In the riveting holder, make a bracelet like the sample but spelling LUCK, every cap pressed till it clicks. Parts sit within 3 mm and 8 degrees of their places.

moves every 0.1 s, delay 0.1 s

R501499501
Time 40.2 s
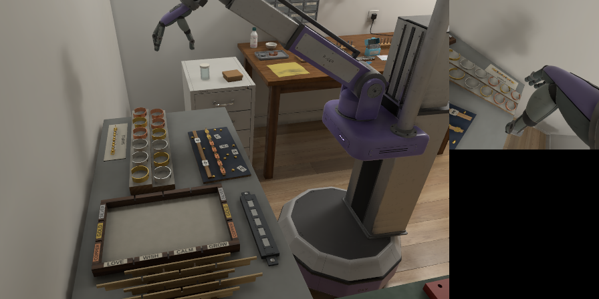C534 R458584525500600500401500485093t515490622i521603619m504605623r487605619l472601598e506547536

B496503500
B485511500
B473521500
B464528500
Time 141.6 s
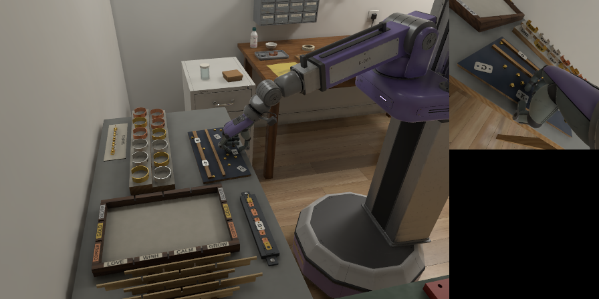C534 R507661484499600500402499478009t517527604i518568605m506536586r491531578l481533570e557605502

Rt500502500i500499500
Rt500505500i500496500
hold
R501501501i500496500
Rt500502500i501496500
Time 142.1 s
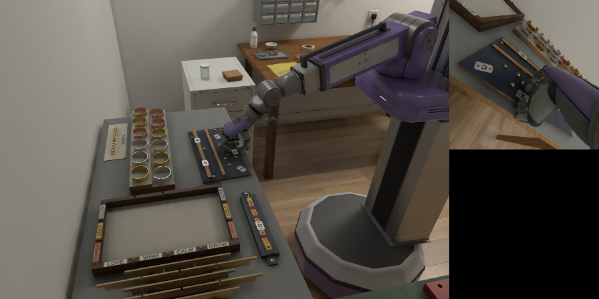C534 R507661484498600500402498478005t518531604i518565605m506536586r491531578l481533570e557605502

Ri501496500
Rt500502500i501496500
Rt500503500i500496499
Rt500503500i500496499
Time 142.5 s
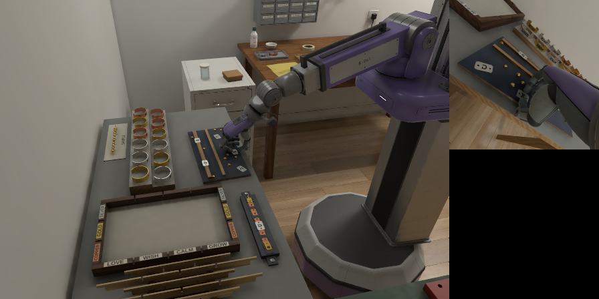C534 R507661484499600500402499478000t517533604i519561604m506536586r491531578l481533570e557605502

Rt500499500i500499500
Rt501502498i501496498m500500498r500499497l501499499
Rt501503497i501495497m501498496r500499496l502499496
Rm501498496r500499496
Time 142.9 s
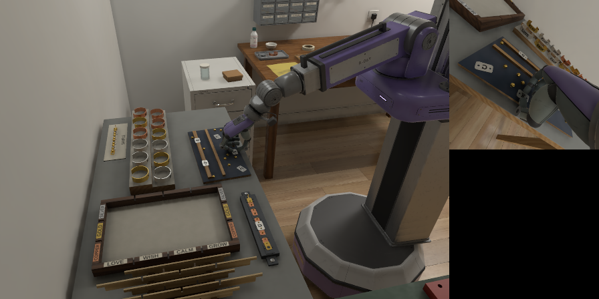C534 R507661484499600500402499478000t517534604i519560604m506536586r491531578l482532570e557605502

Rt500505498i501494498m500498496r500499496l502500496
R500499501t499504498m500498496r500499496l501499496
R500497501m500499496r500499496l501499496
R500495501m500499496r500499496l501499496
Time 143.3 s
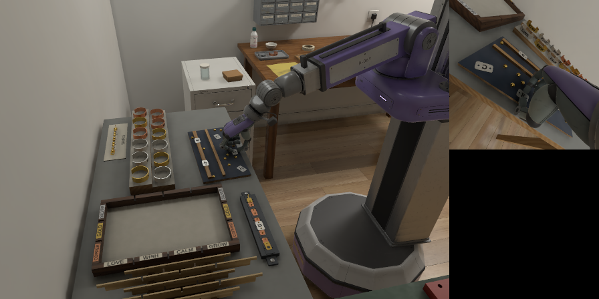C534 R507661484499600500402499478000t518534604i519560604m506533581r492530573l483531564e557605502

R501490501m500499496r500499496l501500496
R501488501m500499496r500499496
R501491501i500494496m500499496r500499496l500500497
R500495500m500499496r500500496
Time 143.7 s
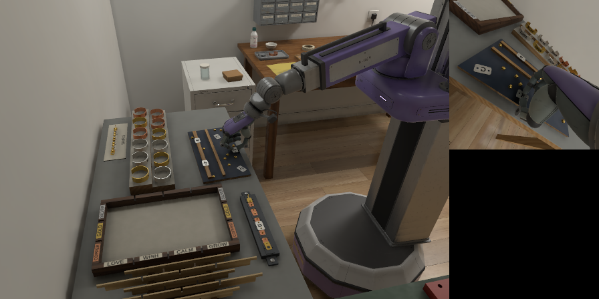C534 R507658484499600500402499478000t518534604i519560605m507532576r492529569l484531559e557603502

hold
Rm500500497r500500497
hold
R501497499i501495497m500501499r500500497
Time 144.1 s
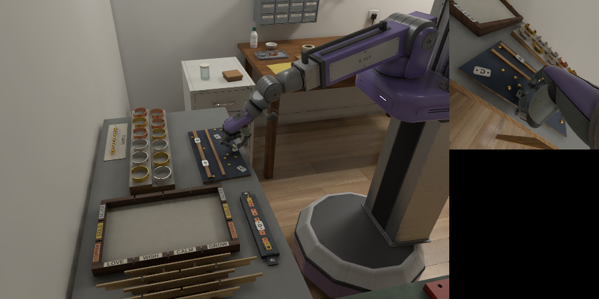C534 R507657483499600500402499478000t518534605i518560605m507531572r492528566l483530557e557602502

R501492495t500503498r500501498l501501501
R503488485i501496498m500501502r500501499l501501502
R505487472m500501503r499501501l500500503
R507489459m500501504r499501501l500500504
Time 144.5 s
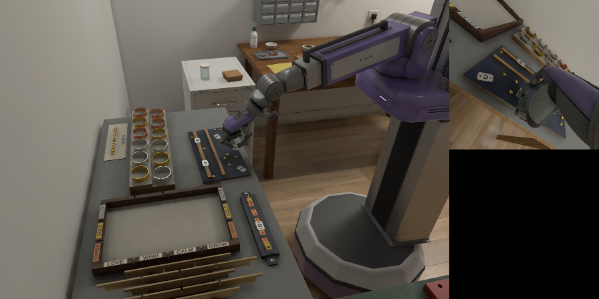C534 R508654480499600500402499478000t518534605i519560605m507532572r492529565l483531557e557600500

R508492450t499502498r499500502l500500504
R509496447500500499500m500500503
R509498446r500500501l501500503
R509499446
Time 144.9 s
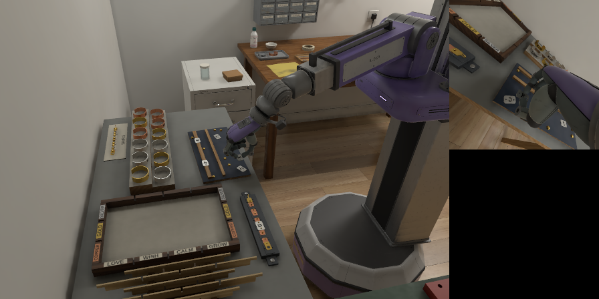C534 R511652460499600501402499479000t517534604i519560605m507533576r492529569l483531560e559598485

R509499446m500501501
R509499446m500501501l500500502
R509499447499501500500m500501501
R509501447m500500501
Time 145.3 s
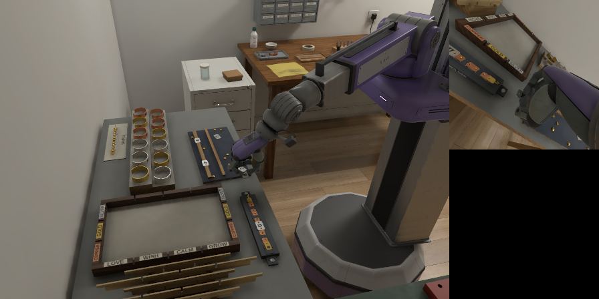C534 R514652438499600501402500479000t517534604i519560605m507533577r492530570l483531562e560598466

R509505449
R508508458
R506510469
R503509482
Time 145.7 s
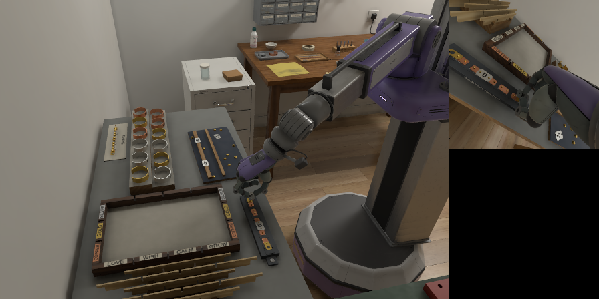C534 R517654420499600500402499480000t517534604i519560605m507533578r492530570l482531562e561600448

R501506492
R501503498
hold
hold
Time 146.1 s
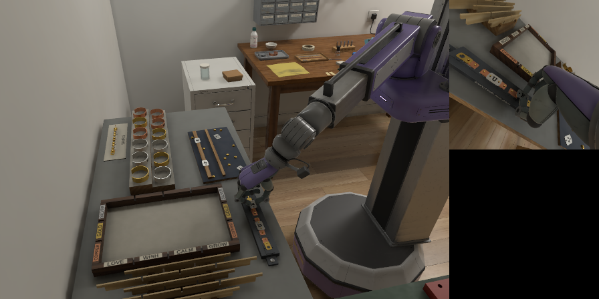C534 R518657416499600500402500479000t517534604i519560605m507533578r492530570l482531562e561602443

hold
R500500501
R500502501
R500503501500499499500
R500503502
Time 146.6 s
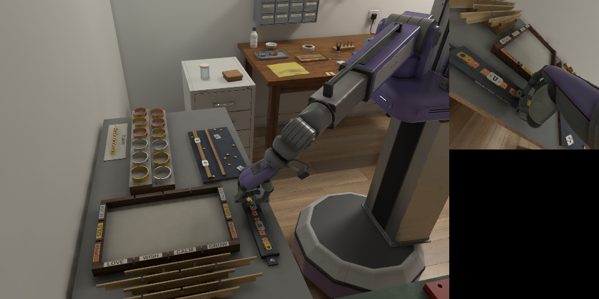C534 R518658416500600500402500479000t517534604i519560605m507533578r492530570l482531562e561603443

R500503502500500500500
R501503501
hold
R500500501
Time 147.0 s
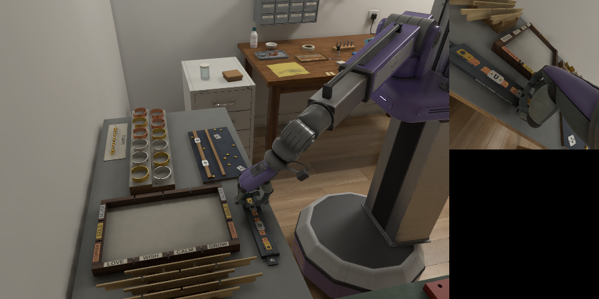C534 R518659416500600500402500479000t517534604i519560605m507533578r492530570l482531562e561604444

hold
hold
hold
Rt500501499i500498499r499500500
Rt500499500i500499500r500500501l500500501
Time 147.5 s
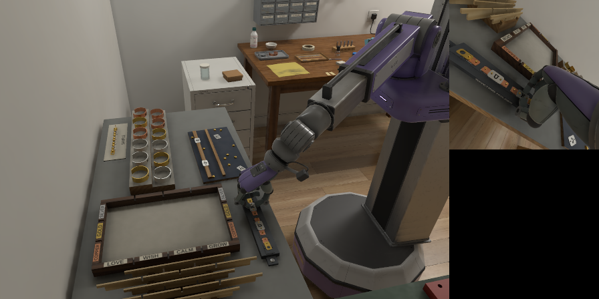C534 R518659416500600500402500479000t517534604i519560605m507533578r492530570l482531562e561604444

Ri500501500r501500500l501500500
Rr500500499l500500499
Rt500498500i500503500m500500501r499500500l500500501
Rt500495501i499505501m500501503r499501503l500500502
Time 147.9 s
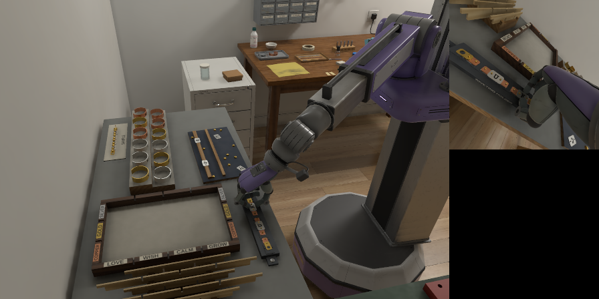C534 R517659416500600500402500479000t517533604i519561605m507533578r492530570l482530562e561604444

Rt500494500i499507501m500502507r500500505l500502504
Rm500502507r500500505l500502504
Rt500498499m500501503r500501503l500502504
Rm499501503r500501503l500501505
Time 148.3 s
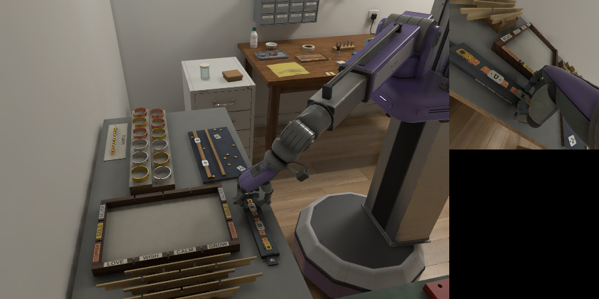C534 R517659416500600500402500479009t517528605i518568606m507535584r492530575l482532566e561604444

R501498501r500501502
R501497501
R501495501
R500494501
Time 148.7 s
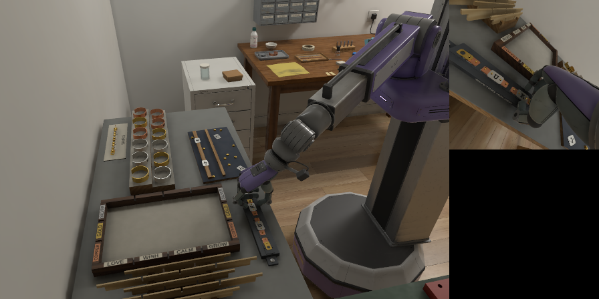C534 R518659416500600500402500479010t517527604i518569606m506536586r492531578l482533570e561604444

R500488501
R500478501
R500470501
R501466501
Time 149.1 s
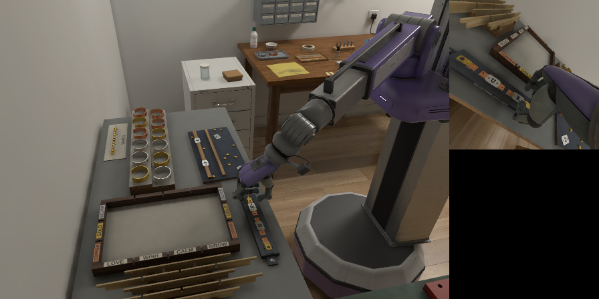C534 R517653416500600500402500479010t517527604i518569606m506536587r492531578l482533570e561600444

R501471501
hold
R500494500
hold
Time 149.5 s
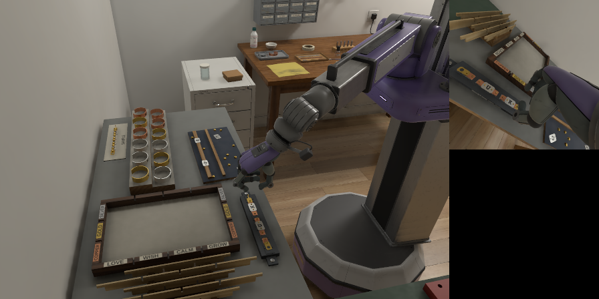C534 R518644416500600500402500479010t517527604i518569606m506536587r492531578l482533570e562592444

R500499501
hold
B502506500
B505515500
B508527500
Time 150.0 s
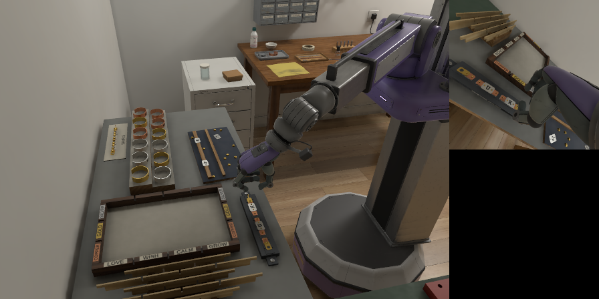C534 R517644416500600500402500479010t517527604i518569606m506536587r492531578l482533570e561592443

B512537500
B515546500
B517553499
B518558499
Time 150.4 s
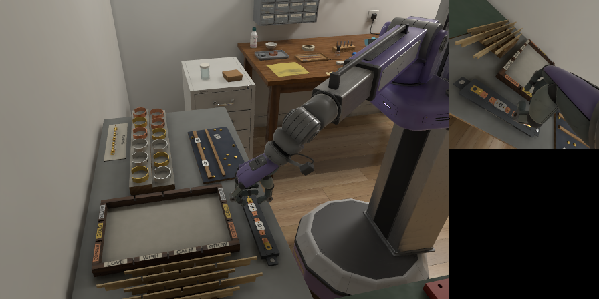C534 R515644400500600500402500479010t517527604i518569606m506536587r492531578l482533570e559592428

B519562500
B520564500
B520564499
B519560499
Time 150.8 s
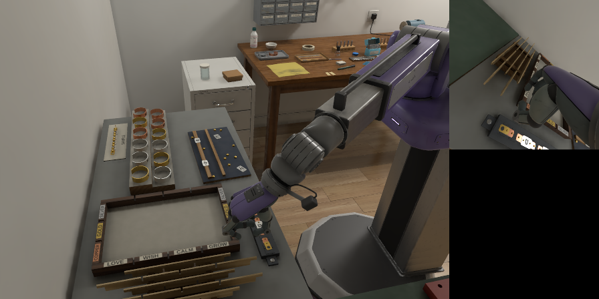C534 R511644373500600500402500479010t517527604i518569606m506536587r492531578l482533570e555592401

B518556500
B516550500
B513542500
B510533500
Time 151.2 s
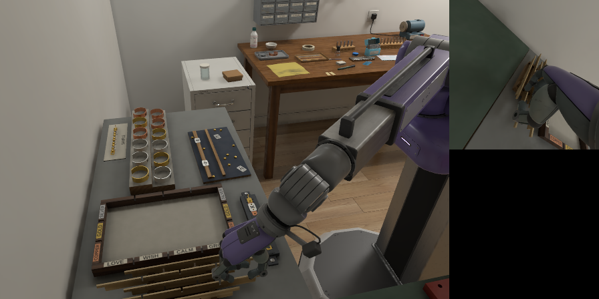C534 R507645348500600500402500479010t517527604i518569606m506536587r492531578l482533570e551592376

B507522500
B503511500
hold
hold
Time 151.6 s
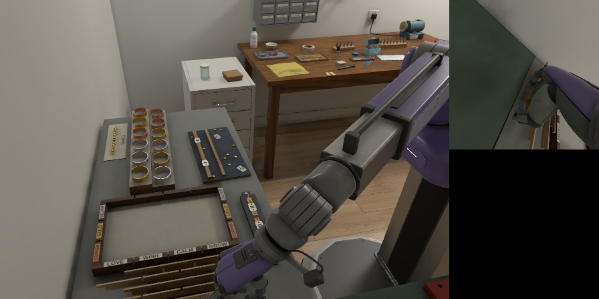C534 R505645337500600500402500479010t517527604i518569606m506536587r492531578l482533570e549591366

hold
hold
R501499507500508500500
R501499515500515500500
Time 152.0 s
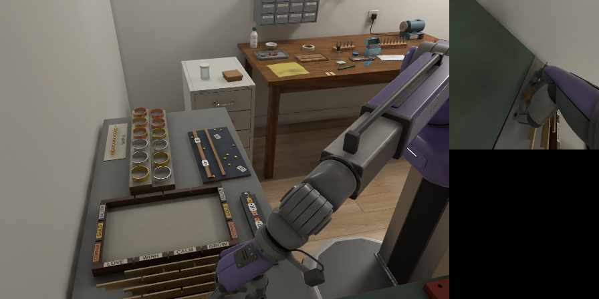C534 R505644338500600500402500479010t517527604i518569606m506536587r492531578l482533570e549592365

R502499526500520500500
R503499536500520500500
R503499546500520500500
R503499553500520500500
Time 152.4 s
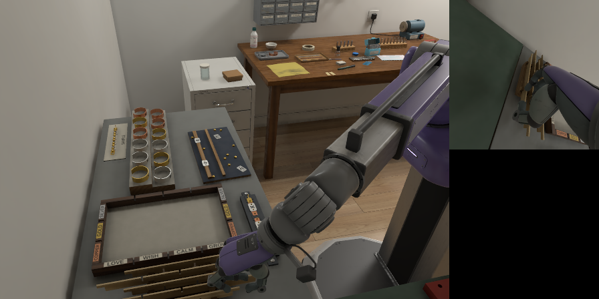C534 R506645346500600500400500502010t517527604i518569606m506536587r492531578l482533570e551592368

R503499556501521500500
R504499557501521500500
R504499558501520500500
R504499557501520500500
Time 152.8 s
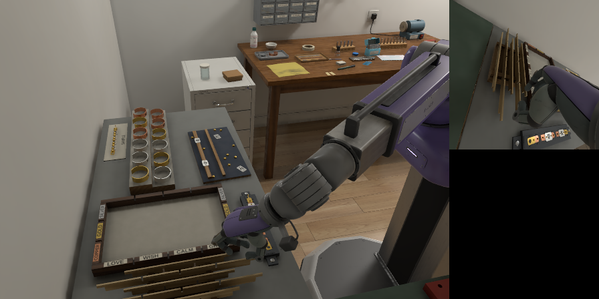C534 R507645367500600500405500530010t517527604i518569606m506536587r492531578l482533570e553591380

R503498557501520500500
R503499554501523500500
R502499536500535500500
R501499517500550500500
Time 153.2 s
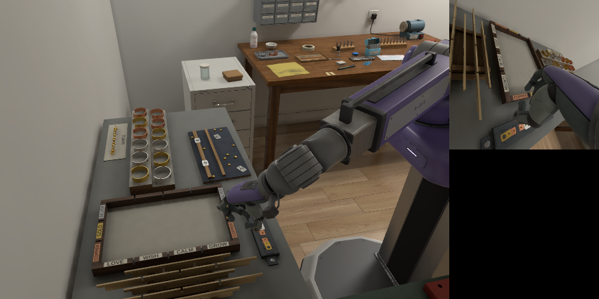C534 R508644389500600500416500555010t517527604i518569606m506536587r492531578l482533570e554591392

R500499502501558500500
R500499503501559499500
R501499521501546499500
R502499542501532499500
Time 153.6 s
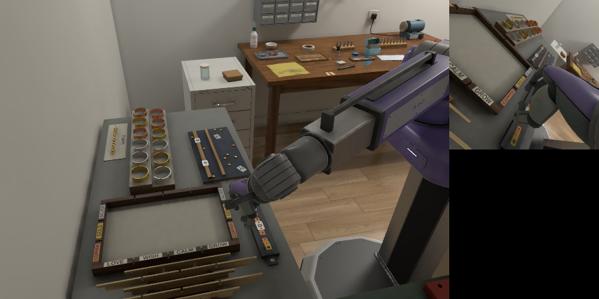C534 R509644393499600500472500596010t517527604i518569606m506536587r492531578l482533570e541592383

R503499555501523499500
R503499557500521499500
R503499557500520499500
R504499557500520499500
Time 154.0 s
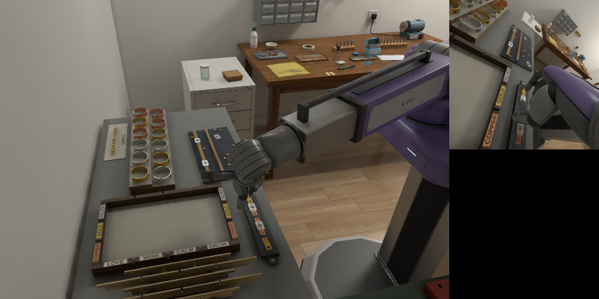C534 R510644411500600501510499599010t517527604i518569606m506536587r492531578l482533570e532592396

R504501556501520500500
R504504556501520500500
R503509555501520500500
R503514553501520500500
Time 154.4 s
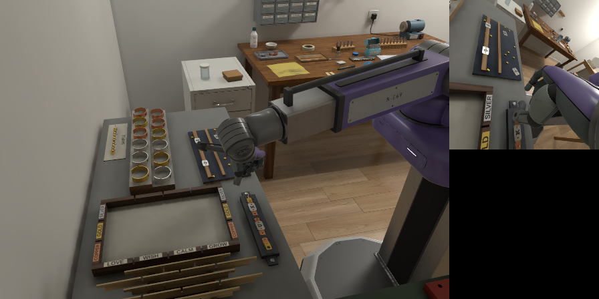C534 R511645433500600500536499593010t517527604i518569606m506536587r492531578l482533570e528592415

R503519546500520500500
R503523538500520500500
R501521526501520500500
R501518515501518499500
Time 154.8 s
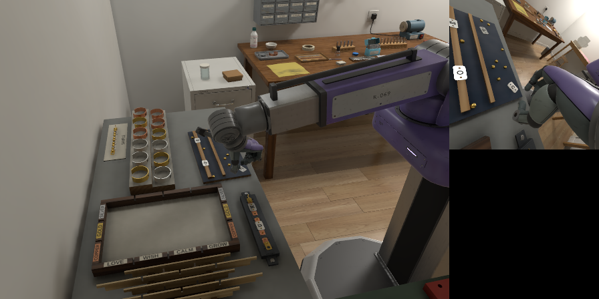C534 R512652451500600500560500580010t517527604i518569606m506536587r492531578l482533570e522598432

R501512507500511500500
R501507503500504500500
R501503501
hold
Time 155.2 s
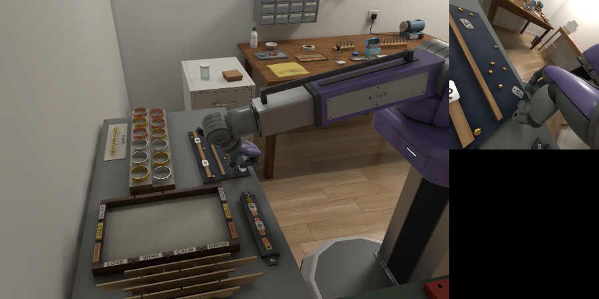C534 R513658455501600501573499568010t517527604i518569606m506536587r492531578l482533570e519603438

hold
hold
R500498500
R500497501
R501497504500501500500
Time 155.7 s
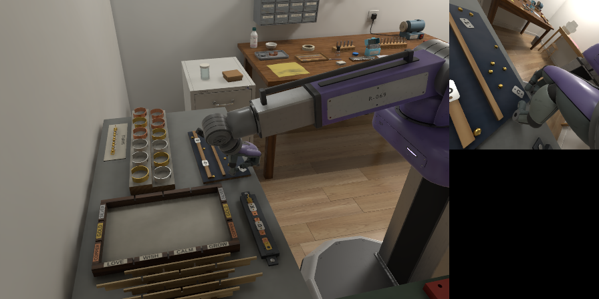C534 R512658455501600501573499568010t517527604i518569606m506536587r492531578l482533570e519603437

R501498506500502500500
R501500506
R501502504
hold
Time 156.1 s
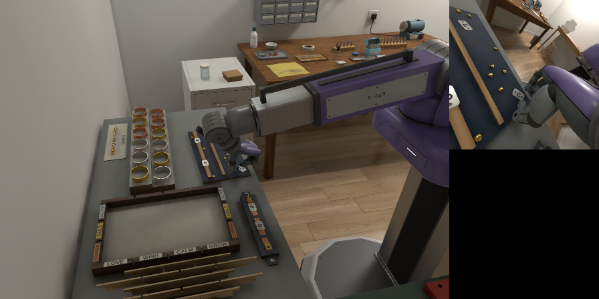C534 R513658457501600501574499567010t517527604i518569606m506536587r492531578l482533570e518603439

hold
hold
R501504504
R501508507
R501509506
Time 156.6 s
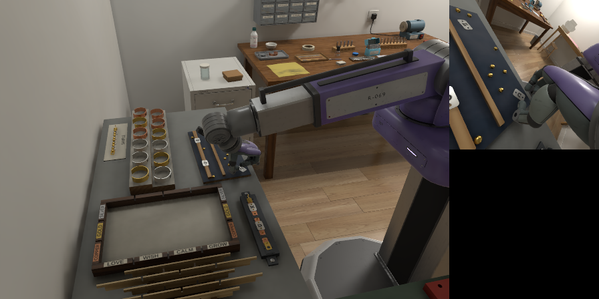C534 R513659457501600501574499567010t517527604i518569606m506536587r492531578l482533570e518604439

R500506502
R501503500
Ri499500500
hold
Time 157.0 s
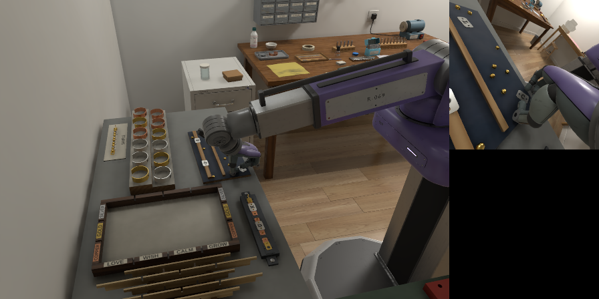C534 R513661459501600501574498567010t517527604i518568605m506536587r492531578l482533570e518606441

hold
Rt500503500i500498501
R500501500t500505500i500496500
hold
Ri500496500
Rt500502500i500496500
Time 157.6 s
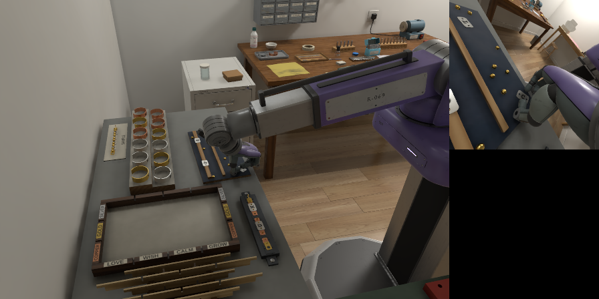C534 R513661459501600501574498567005t517531604i518565604m506536587r492531578l482533570e518606441

Ri500496500
Rt500502500i500496500
Rt500503500i500496500
Rt500503500i500496500
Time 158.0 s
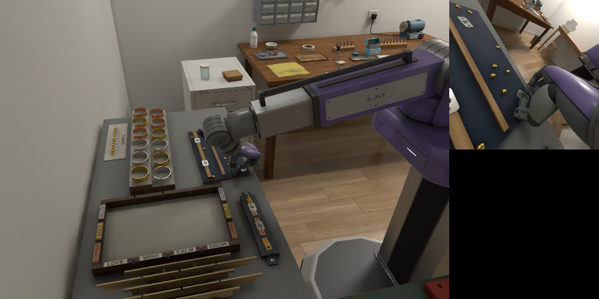C534 R513661459501600501574498567000t517533604i518561604m506536587r492531578l482533570e518606441

Rt500499500i500499500
Rt501502498i501497498m500500498r500500498l501499499
Rt501504497i501496497m501498496r500499496l501499496
Ri501496498m501498496l502499496
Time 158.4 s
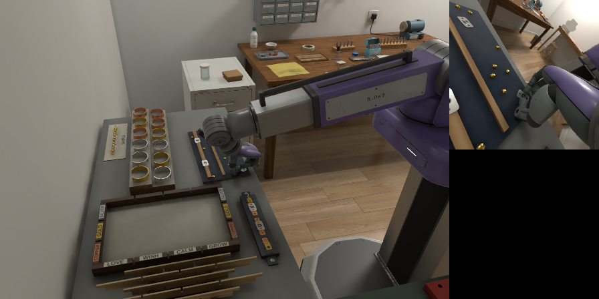C534 R513661459501600501574499567000t518534604i519560604m506536586r492531577l482532569e518606441

Rt500504498i501495498m500498496r500499496l502499496
R501498500m500498496r500499496l502500496
R501496500m500499496r500499496l501499496
R500493501m500499496r500499496l501499496
